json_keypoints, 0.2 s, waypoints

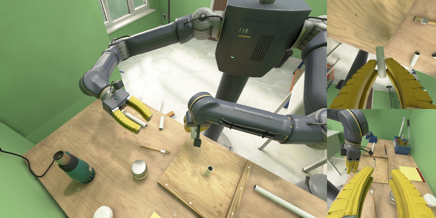R 581 -335 255, 24 89 -38, 97 -26 0, 43. L 443 -168 104, -30 -10 -95, 30 -95 0, 19. Camera 839 -155 694, -60 -24 -77, -32 95 -4
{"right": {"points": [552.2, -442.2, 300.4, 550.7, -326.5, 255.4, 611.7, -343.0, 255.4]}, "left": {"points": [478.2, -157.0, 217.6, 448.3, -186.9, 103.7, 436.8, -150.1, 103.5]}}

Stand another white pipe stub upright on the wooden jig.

{"right": {"points": [552.3, -442.0, 300.4, 551.4, -326.6, 255.4, 611.1, -342.7, 255.4]}, "left": {"points": [503.4, -122.5, 212.8, 454.8, -158.9, 108.8, 445.6, -141.1, 108.8]}}
